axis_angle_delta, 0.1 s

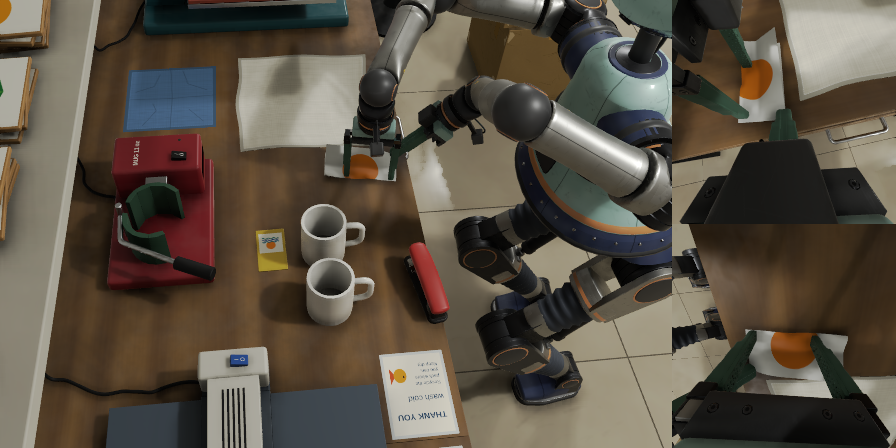R 487 -40 16, 1 0 -100, 98 -19 1, 80. L 422 -92 15, 65 -9 -76, -14 -99 0, 0. Camera 690 900 1105, -9 -60 -80, -99 11 3

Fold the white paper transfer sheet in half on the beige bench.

right position: 0.2 0.4 -0.2; rotation: 0.91 0.09 -0.41 0.1
left position: 0.0 0.0 -0.5; rotation: 0.13 0.98 -0.16 0.6; gripper: 0.0
